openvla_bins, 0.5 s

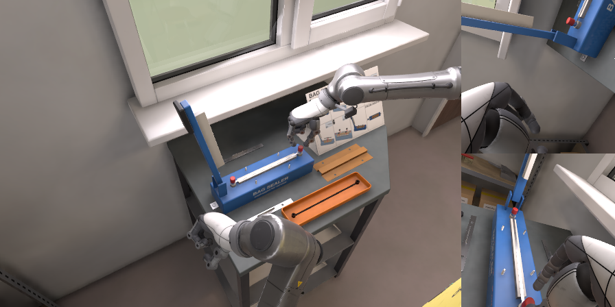R 217 -33 931, 4 75 66, -100 -2 9, 10, tips 16 32 134, 17 70 135, 7 48 71, -11 45 63. L -63 219 665, -49 73 47, 46 68 -57, 9, tips 17 -33 122, 19 -69 123, 6 -47 80, -11 -44 71. Base. Camera 1506, -5 -68 -73

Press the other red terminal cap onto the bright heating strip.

116 129 131 128 128 128 26 128 128 128 128 128 128 128 126 131 128 127 132 128 128 128 128 128 128 21 128 128 128 128 128 128 128 128 128 128 128 128 128 128 128
